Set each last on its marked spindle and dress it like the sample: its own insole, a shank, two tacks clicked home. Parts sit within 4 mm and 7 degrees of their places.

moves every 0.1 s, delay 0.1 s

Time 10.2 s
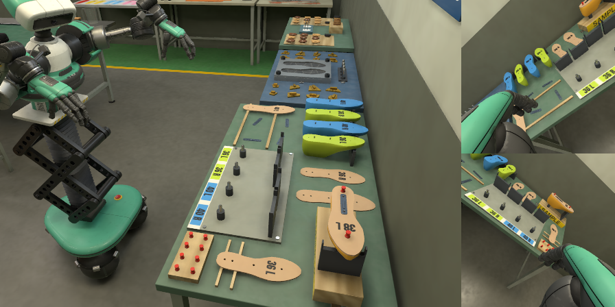C534 R376615478499600500597501477096t515488623i521606624m504606625r487607622l472604602e294626479 L443608591500600500403500523096t515512623i521394624m504394625r487393622l472396602e392599669

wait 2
B503500500
B506500500
R501500500 B509500500
B511500500
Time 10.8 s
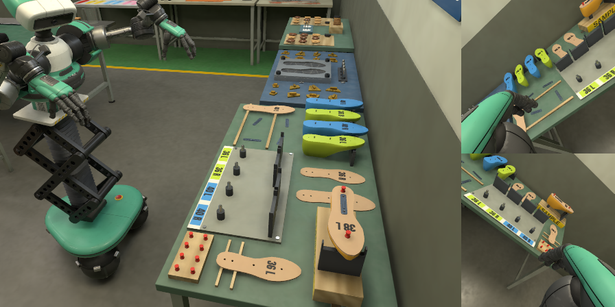C534 R377615477499600500597500477096t515488623i521606624m504606625r487607622l472604602e295626478 L444607591500600500403500523096t515512623i521394624m504394625r487393622l472396602e393599669

L501500500 B514500500
B516500500
B519500500
B522500500
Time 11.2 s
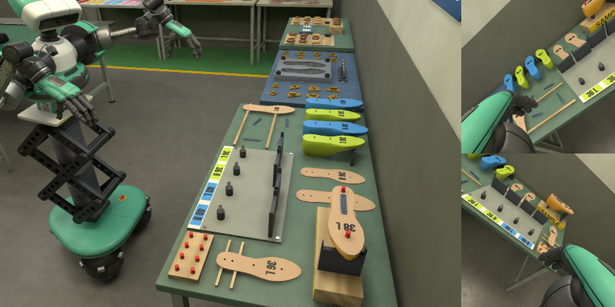C534 R383615476499600500597501477096t515488623i521606624m504606625r487607622l472604602e300626477 L450608590500600500403500523096t515512623i521394624m504394625r487393622l472396602e399599667

B525500500
B526500500
B528501500
B531501500
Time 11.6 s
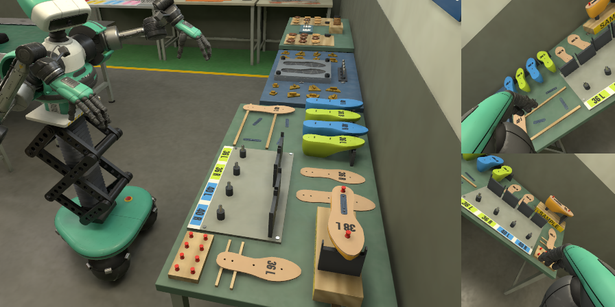C534 R394615474499600500597501477096t515488623i521606624m504606625r487607622l472604602e310626475 L460608587500600500403500523096t515512623i521394624m504394625r487393622l472396602e409599665

B533500500
B535500500
B537500500
B538500500
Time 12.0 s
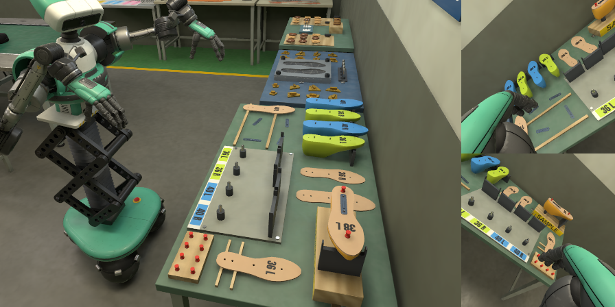C534 R408615471499600500597501477096t515488623i521606624m504606625r487607622l472604602e323626472 L474608584500600500403500523096t515512623i521394624m504394625r487393622l472396602e422599662

B539500500
B541501500
B542501500
B543500501
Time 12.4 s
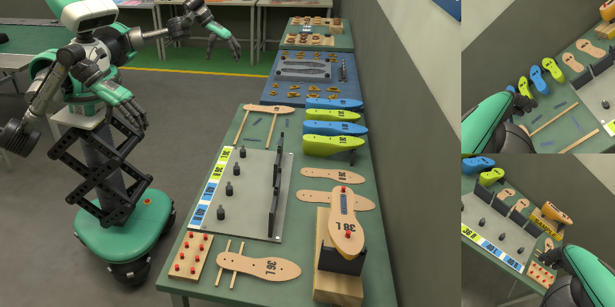C534 R426615467499600500597501477096t515488623i521606624m504606625r487607622l472604602e344626467 L493607580500600500403500523096t515512623i521394624m504394625r487393622l472396602e442599658

B543500501
B544500500
B544500500
B545500500
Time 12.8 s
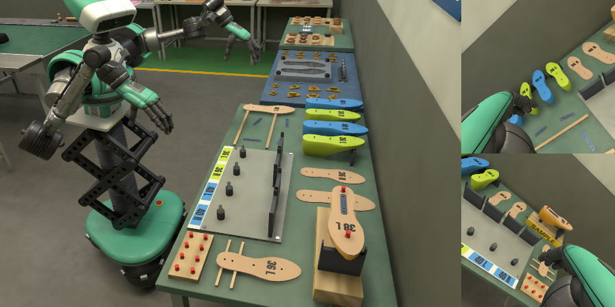C534 R444615462499600500597501477096t515488623i521606624m504606625r487607622l472604602e362626463 L511608576500600500403500523096t515512623i521394624m504394625r487393622l472396602e460599654

B545500500
B545500500
B544500500
B543501500
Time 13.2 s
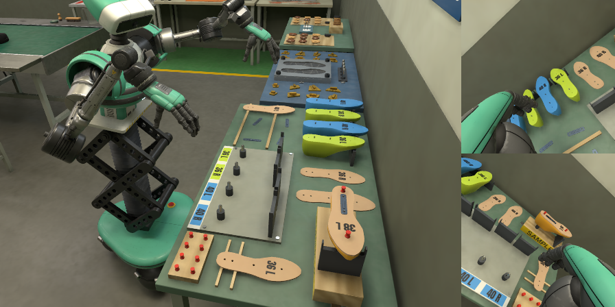C534 R463615458499600500597501477096t515488623i521606624m504606625r487607622l472604602e380626459 L529608572500600500403500523096t515512623i521394624m504394625r487393622l472396602e479599649

B543501500
B542500500
B541500500
B540500500
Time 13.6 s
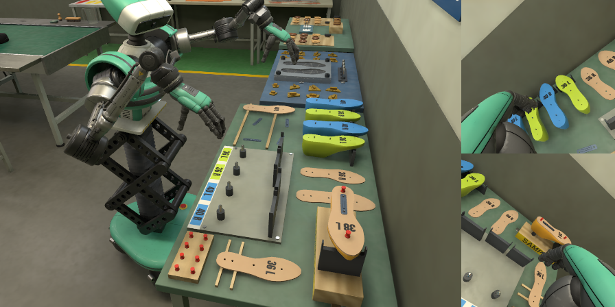C534 R480615455499600500597501477096t515488623i521606624m504606625r487607622l472604602e398626455 L546608568500600500403500523096t515512623i521394624m504394625r487393622l472396602e496599645

B539500500
B537500500
B535501500
B534501500
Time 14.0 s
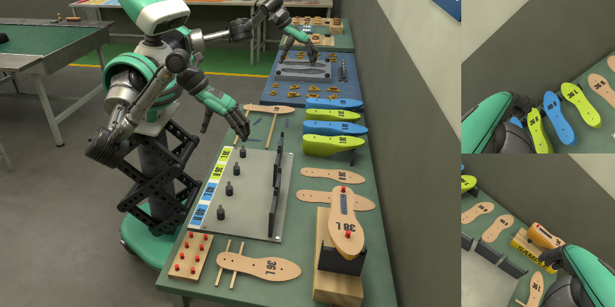C534 R496615451499600500597501477096t515488623i521606624m504606625r487607622l472604602e413626452 L562608565500600500403500523096t515512623i521394624m504394625r487393622l472396602e511599642

B532500500
B530500500
B527500500
B525500500
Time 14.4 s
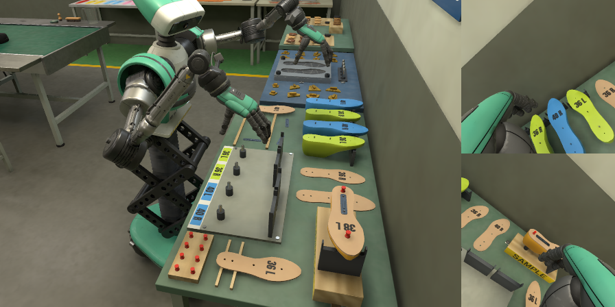C534 R508615448499600500597501477096t515488623i521606624m504606625r487607622l472604602e426626449 L574608562500600500403500523096t515512623i521394624m504394625r487393622l472396602e524599639

B523500500
B520500500
B517500500
B515500501
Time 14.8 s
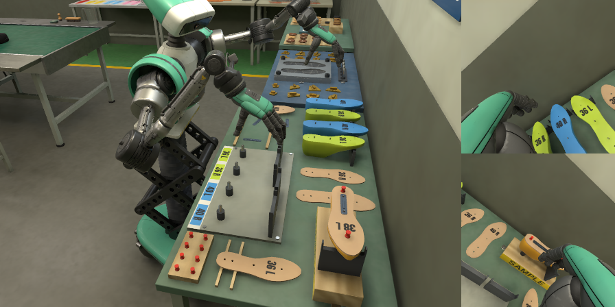C534 R516615446499600500597501477096t515488623i521606624m504606625r487607622l472604602e432626447 L582608560500600500403500523096t515512623i521394624m504394625r487393622l472396602e530599638

B513500500
B510500500
B506500500
B503500500
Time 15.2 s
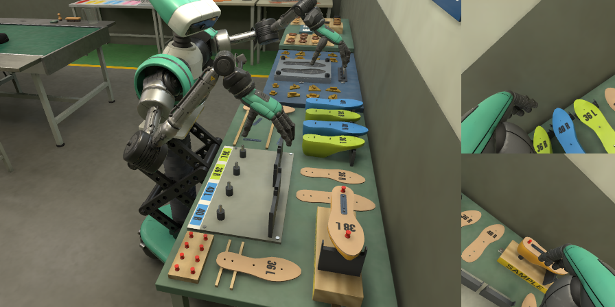C534 R521615445499600500597501477096t515488623i521606624m504606625r487607622l472604602e438626446 L587608559500600500403500523096t515512623i521394624m504394625r487393622l472396602e536599636

hold
hold
hold
hold
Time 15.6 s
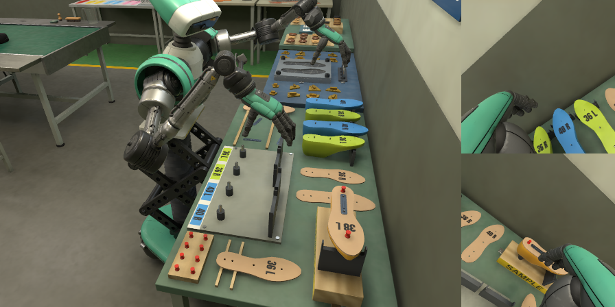C534 R520615445499600500597501477096t515488623i521606624m504606625r487607622l472604602e438626446 L587608559500600500403500523096t515512623i521394624m504394625r487393622l472396602e536599636

hold
hold
Li501500500r500516501l500505502
Li502500500m501500500r500544493l502529507
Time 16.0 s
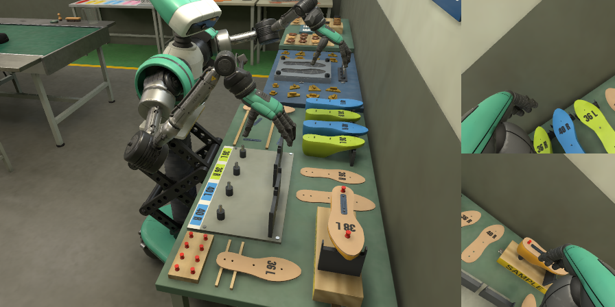C534 R521615445499600500597501477096t515488623i521606624m504606625r487607622l472604602e438626446 L587608559500600500403500523096t515512623i521394624m504394625r488394622l472396602e536599636

Li502500500m502500500r502562465l506558491
Lr503548448l507558463
Lr502519457l505532455
Lr501503481l501507467
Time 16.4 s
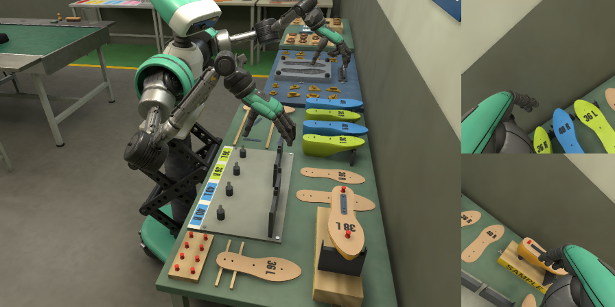C534 R521615445499600500597501477096t515488623i521606624m504606625r487607622l472604602e438626446 L587608559500600500403500523096t515512623i523394624m506394625r490460580l479461582e536599636

hold
Lt500499500i501505501m500502500r500501496l500500495
L500503499500503500500t500493501i501510501m500507500r500500496
L500507497500506499500t500488501i500514501m500512500
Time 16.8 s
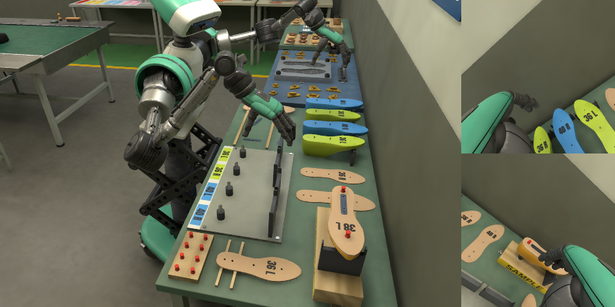C534 R521615445499600500597501477096t515488623i521606624m504606625r487607622l472604602e438626446 L587608559500600500403500523096t515511623i524398625m506395625r490460568l478461560e536599636

L500512495501511499500t500486501i500510500m500512500
L501516493501515498500t500494500i500504500m500505500
L501520492501518498500t500495500i500502500m500505500
L501521491501519498500t500494500i500503500r500500499
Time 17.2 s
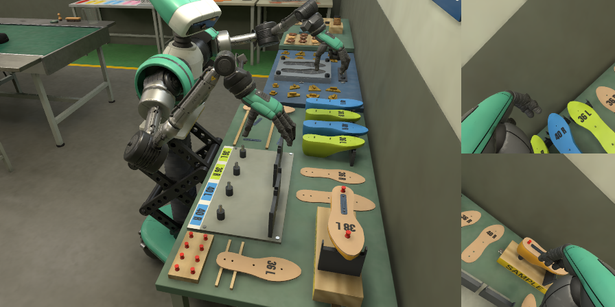C534 R521615445499600500597501477096t515488623i521606624m504606625r487607622l472604602e438626446 L587613556502600501408502540075t515498624i524409626m506407625r490460567l478461560e537602638

L501522491501519498500t500498500i500501500m500501500
L501522491501519498500m500501500
L501521491501519498500
L501521491501519498500
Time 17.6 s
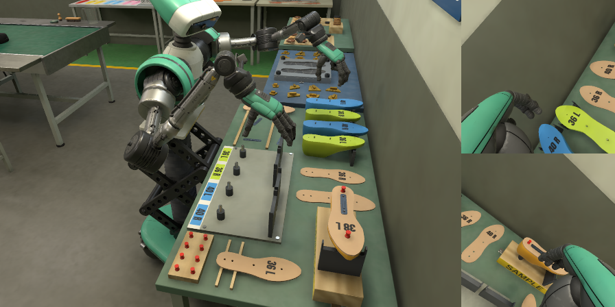C534 R521615445499600500597501477096t515488623i521606624m504606625r487607622l472604602e438626446 L588623553506600502423503564070t515495624i524411626m506409625r490460566l478461560e537608640

L501521491501519498500
L501521491501518499500
L501521491501518499500e499509500
L501522491501519498500
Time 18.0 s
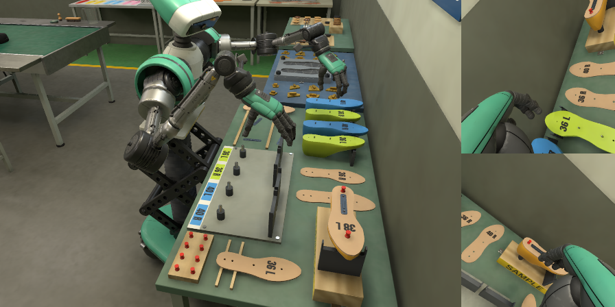C534 R521615445499600500597501477096t515488623i521606624m504606625r487607622l472604602e438626446 L589633548509600502446503584070t515496624i524411626m506410625r490460566l478461560e537614639

L501521492501519498500
L500522491501519498500
L501521491501519498500
L501522491501519498500
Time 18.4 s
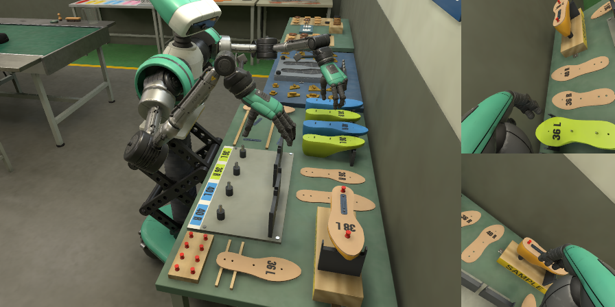C534 R521615445499600500597501477096t515488623i521606624m504606625r487607622l472604602e438626446 L589642544512599501471503596070t515496624i524411626m506410625r490460566l478461560e537619636

L501521491500519498500
L501522492501519498500
L501522492501519498500
L501525491501519498500
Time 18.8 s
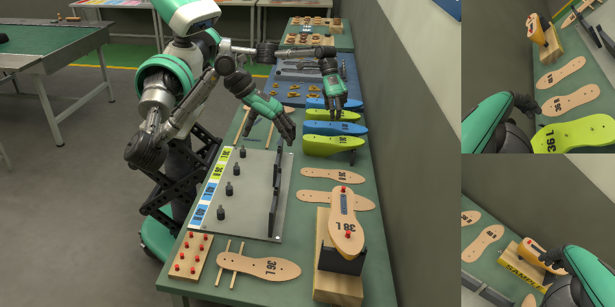C534 R521615445499600500597501477096t515488623i521606624m504606625r487607622l472604602e438626446 L590651541515599498499502600070t515496624i524411626m506410625r490460566l478461560e537623630

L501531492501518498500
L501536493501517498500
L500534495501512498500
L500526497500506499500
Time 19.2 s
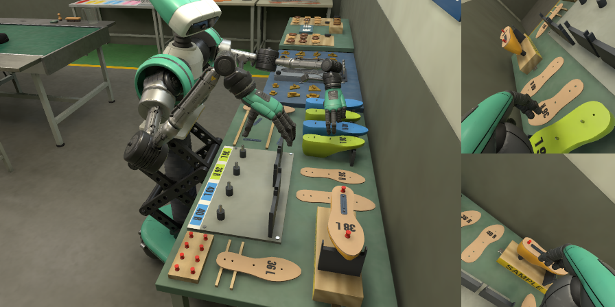C534 R521615445499600500597501477096t515488623i521606624m504606625r487607622l472604602e438626446 L591665537516599496522500598070t515496624i524411626m506410625r490460566l478461560e536628624

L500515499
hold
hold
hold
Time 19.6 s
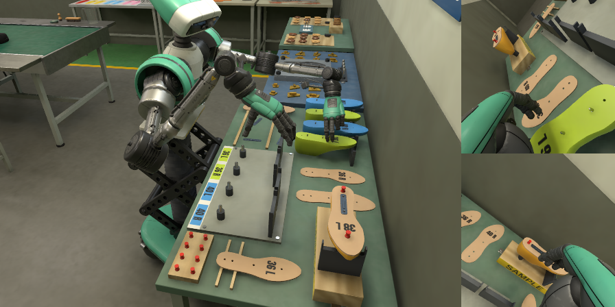C534 R521615445499600500597501477096t515488623i521606624m504606625r487607622l472604602e438626446 L591669537517598496523500597070t515496624i524411626m506410625r490460566l478461560e535630623

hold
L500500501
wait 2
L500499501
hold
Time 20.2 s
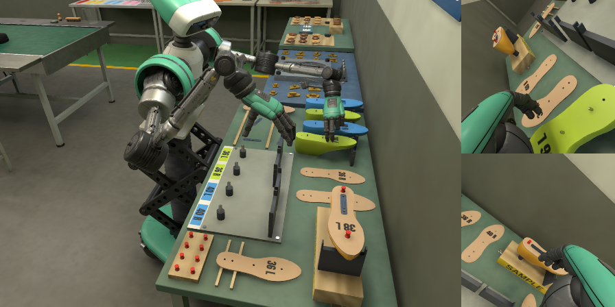C534 R521615445499600500597501477096t515488623i521606624m504606625r487607622l472604602e438626446 L591669537517598496523500597070t515496624i524411626m506410625r490460566l478461560e535630623

hold
hold
L493502502e500499508
L487505504e499503514
L485509506e498507516
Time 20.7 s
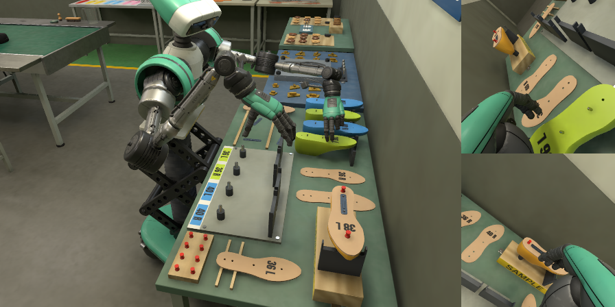C534 R521615445499600500597501477096t515488623i521606624m504606625r487607622l472604602e438626446 L590670538517598496523500597070t515496624i524411626m506410625r490460566l478461560e535630624

L485512505
L491515503
L497516501
L499516500
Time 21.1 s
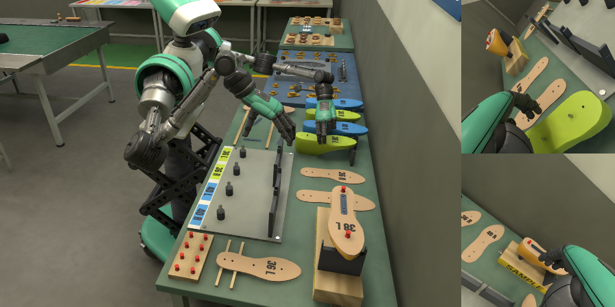C534 R521615445499600500597501477096t515488623i521606624m504606625r487607622l472604602e438626446 L584675540517598496523500597070t515496624i524411626m506410625r490460566l478461560e534634630

L499513500
L500508500
hold
hold
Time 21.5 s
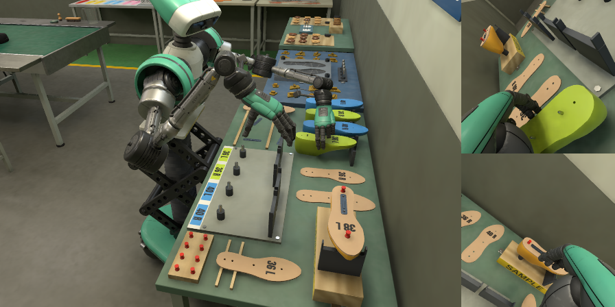C534 R521615445499600500597501477096t515488623i521606624m504606625r487607622l472604602e438626446 L584680539517598496523500597070t515496624i524411626m506410625r490460566l478461560e533635630

Lt500497500i500502500m500503500
Lt500495500i500504500m500505500
Lt500495500i500504500
Lt500495500i500505500m501505500
Lt499500500i500504500m501505500
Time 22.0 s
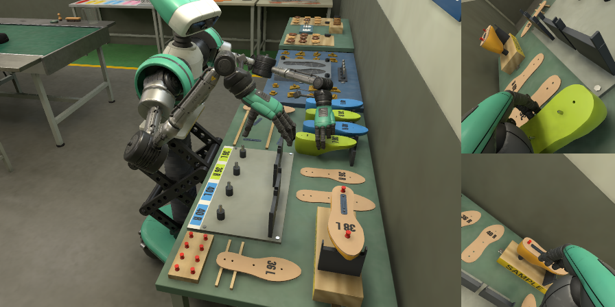C534 R521615445499600500597501477096t515488623i521606624m504606625r487607622l472604602e438626446 L584680539517598496523500597063t515492624i524414626m506414625r490460566l478461560e533635630

Lt500501500i500505500m500505500
Li500505500m500505500
Li500505500m499500500
Li500505500m500499500
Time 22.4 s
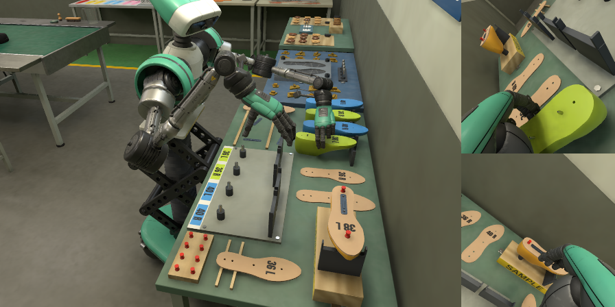C534 R521615445499600500597501477096t515488623i521606624m504606625r487607622l472604602e438626446 L584680539517598496523500597058t515493624i524421626m506419626r490460566l478461560e533635630

Li500505500
Lt500488500m500506499l501500499
Lt501477498i499509499m500511498r500500497l501500497
Lt502468495i498513497m500515496
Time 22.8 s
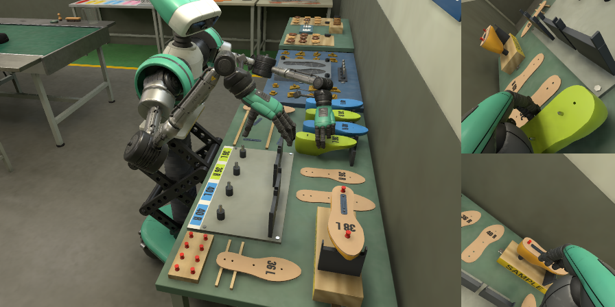C534 R521615445499600500597501477096t515488623i521606624m504606625r487607622l472604602e438626446 L584680539517598496523500597055t515491624i524423626m506420625r490460565l479461558e533635630

Lt502470495i498514497r500500497l501500497
L500498500t502469494i499516496m499516496r500500497l501499497
L500489500i499516497
L500477500r500500497l500500498
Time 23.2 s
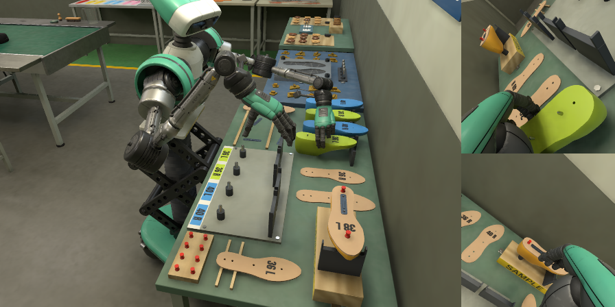C534 R521615445499600500597501477096t515488623i521606624m504606625r487607622l472604602e438626446 L584679540516599496523500597053t516490624i524423625m506420625r490460561l479460555e533635630

L500461500r500500497l500500498
L498450500
L495446499
L491449499r500499498l500499499e506478502
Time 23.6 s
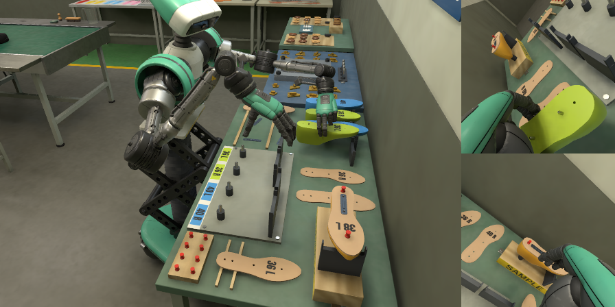C534 R521615445499600500597501477096t515488623i521606624m504606625r487607622l472604602e438626446 L584661539517598495523500597053t516490624i524423625m506420625r491460558l479460553e536628630

L483458499e504482506
L475466499e502487509
L466475498t501469494r499499499l500499499
L458483497
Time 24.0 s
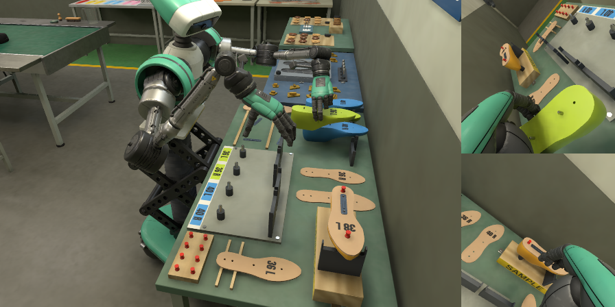C534 R521615445499600500597501477096t515488623i521606624m504606625r487607622l472604602e438626446 L574647539517598496523500597053t516490624i524423625m506420625r490459557l479459552e536623634

L451492496
L447497496r500498499
L444500496
L444500496501499500500e499500507
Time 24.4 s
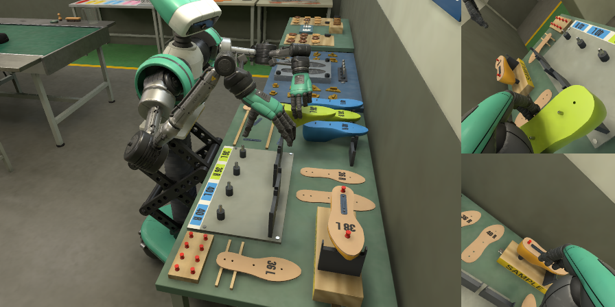C534 R521615445499600500597501477096t515488623i521606624m504606625r487607622l472604602e438626446 L553646537517598495523500597053t516490624i524423625m506420625r490457556l478458551e535625639

L444500496e500499503
L444500495e501499499
L447502495
L452507496
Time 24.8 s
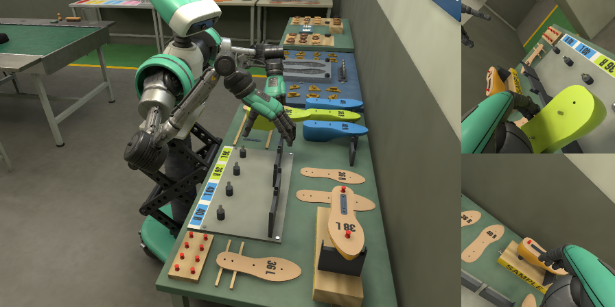C534 R521615445499600500597501477096t515488623i521606624m504606625r487607622l472604602e438626446 L532646535517598496522500597053t516490624i524423625m506420625r490457556l478458551e535625639

L464518498
L477528499
L489529500
L496522500
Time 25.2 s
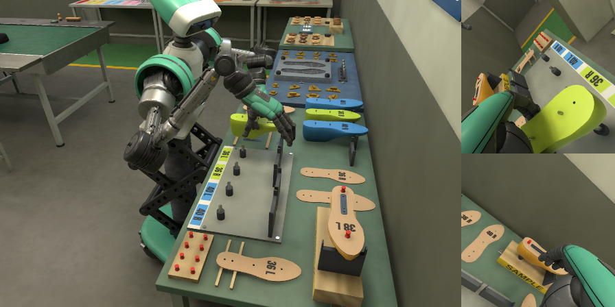C534 R521615445499600500597501477096t515488623i521606624m504606625r487607622l472604602e438626446 L519657534517598497522500597053t516490624i524423625m506420625r490457556l478458551e534630638

L499511500
L500503500t500469494m500515497
hold
hold
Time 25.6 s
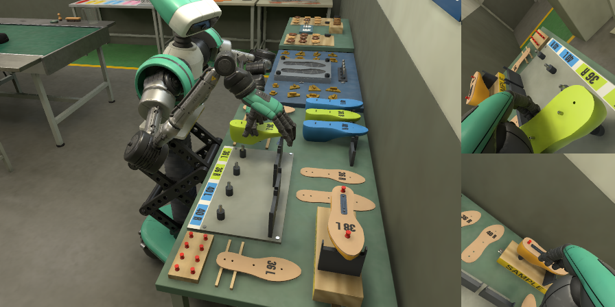C534 R521615445499600500597501477096t515488623i521606624m504606625r487607622l472604602e438626446 L519661533517598496522500597053t515490624i524423625m506420625r490457556l478458551e534632639

hold
hold
L499497500
hold
hold
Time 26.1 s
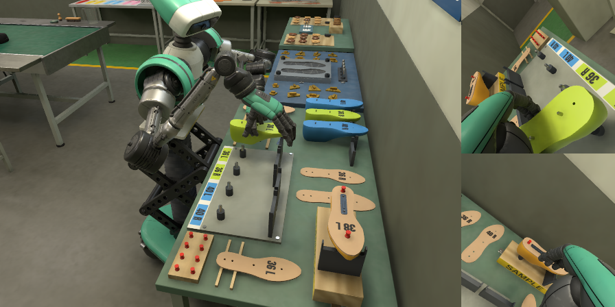C534 R521615445499600500597501477096t515488623i521606624m504606625r487607622l472604602e438626446 L519660533517598496522500597053t514490624i524423625m507420625r490457556l478458551e534632639

L500498500
hold
hold
L499498499499500499500
L500499499498499497500
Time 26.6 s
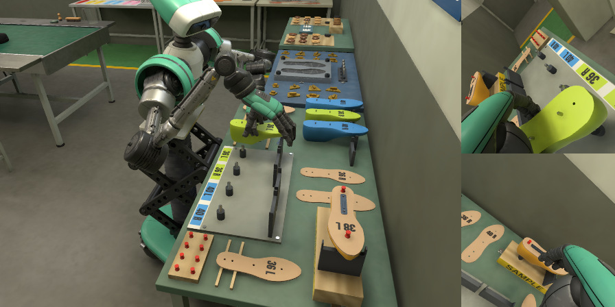C534 R521615445499600500597501477096t515488623i521606624m504606625r487607622l472604602e438626446 L519660533517598496522500597053t514490624i524423625m507420625r490457556l478458551e534632639

L500499499498499496500
L500500500499499496500
L500505500t502470494
L500510500
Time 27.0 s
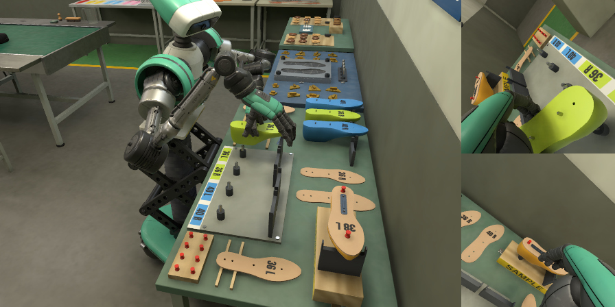C534 R521615445499600500597501477096t515488623i521606624m504606625r487607622l472604602e438626446 L519661533522597494521501598053t514490624i524423625m507420625r490457556l478458551e533632639

L500513500
L499513500
L499513501
L499512500
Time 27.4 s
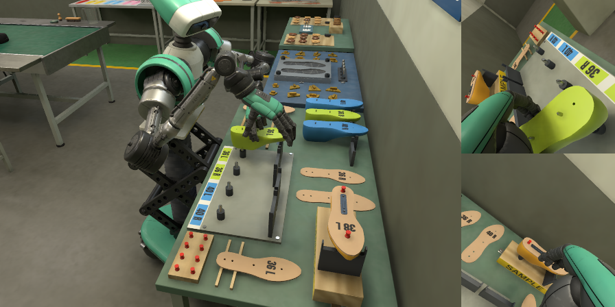C534 R521615445499600500597501477096t515488623i521606624m504606625r487607622l472604602e438626446 L519667533522597495521501598053t514490624i524423625m507420626r490457556l478458551e532635640

L499507500
Lt503469495m499516496
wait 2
Lt502484499i499508499m500508499
L501498500t500499500i500499500m501500500
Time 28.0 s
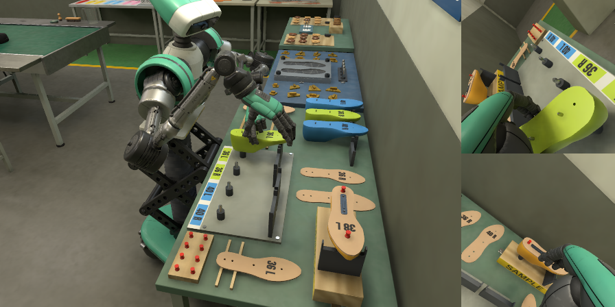C534 R521615445499600500597501477096t515488623i521606624m504606625r487607622l472604602e438626446 L519670533522597494521501598054t514491624i524424625m506421625r490457556l478458551e532636640

Lt500501500m500499500
L500497500t500501500i500498500m500498500
L500489501t499501500i500498500m499498500
L500480501t499501500i500498500m500498500
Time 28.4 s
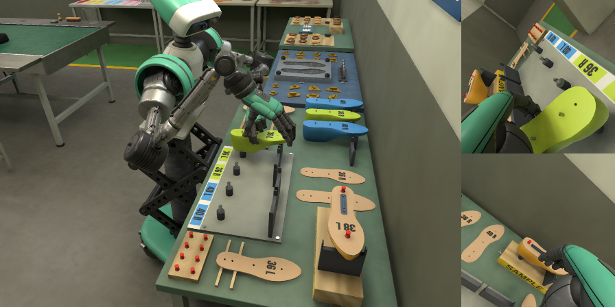C534 R521615445499600500597501477096t515488623i521606624m504606625r487607622l472604602e438626446 L519668533522597494521501598059t515493624i524421626m507418626r490457556l478458551e532635640

L501472501t500506500i500491500m500493500r500501502l500501502
L503470502t500504500i500490500m500493500r500502506l500502505e506483499
L512478509t501502500r500501505l500501504
L523489517r500501503
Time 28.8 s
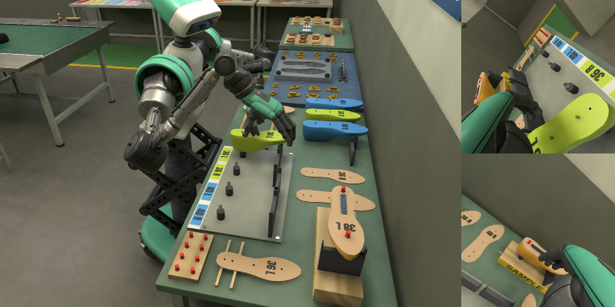C534 R521615445499600500597501477096t515488623i521606624m504606625r487607622l472604602e438626446 L521657534522597494521501598071t514497624i524411626m506411626r490459560l478460555e534630640

L534497525500500501500t501499500r500500502l501500502
L541500529t500499500r500500502
L544501531501500501500r500500502l500500502
L544501532r500500502l500500502
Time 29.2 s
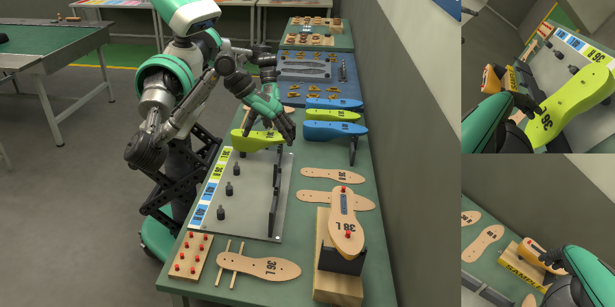C534 R521615445499600500597501477096t515488623i521606624m504606625r487607622l472604602e438626446 L535656544522597494521501598071t515497624i524411626m506411626r490459563l479460557e531629650

L544502532501501501500r500500502
L545501531r500500502
L545501531500500501500l500500501
L544501532500500501500r500501501
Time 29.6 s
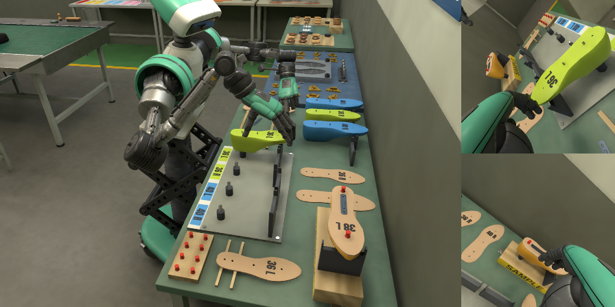C534 R521615445499600500597501477096t515488623i521606624m504606625r487607622l472604602e438626446 L556657559520598495522501598071t515496624i524411625m506411626r490459565l478460559e526628661

L544501532
L544501532501500501500l501501501e498495505
L544501531e501494501
L545501531
